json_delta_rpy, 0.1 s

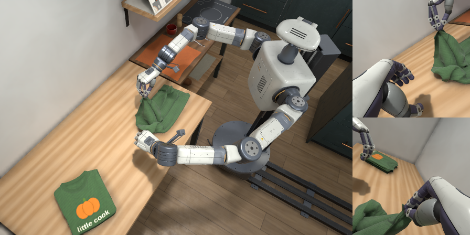R 725 12 979, 21 33 -92, 85 41 34, 0, tips 14 41 124, 20 47 125, 4 50 126, -13 47 121, -28 49 109. L 727 267 962, -2 -29 -96, -65 73 -21, 53, tips 15 -13 124, 21 -81 125, 4 -80 125, -12 -81 121, -28 -83 109. Base. Camera 754 777 1917, -14 -54 -83, -99 16 7

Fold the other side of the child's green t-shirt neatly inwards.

{"right": {"position": {"x": 2.4, "y": 3.8, "z": -1.3}}}
